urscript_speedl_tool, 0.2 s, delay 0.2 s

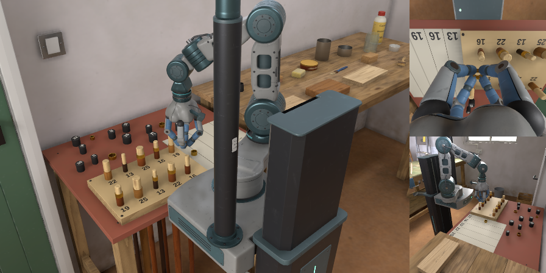R -79 690 1118, 0 100 1, -99 0 11, 14, tips 0 -16 156, 16 0 156, 0 17 157, -17 0 157. Base. Camera 827, -1 51 86, 100 2 0

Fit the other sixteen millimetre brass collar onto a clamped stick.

speedl(in_tool([0.018, -0.008, 0.018, 0.00, 0.00, 0.00]), a=5)
rq_move(255)
set_thumb([0.000, 0.000, 0.000])
set_index([0.000, 0.000, 0.000])
set_middle([0.000, 0.000, 0.000])
set_ring([0.000, 0.000, 0.000])
set_base([0.000, 0.000, 0.00])
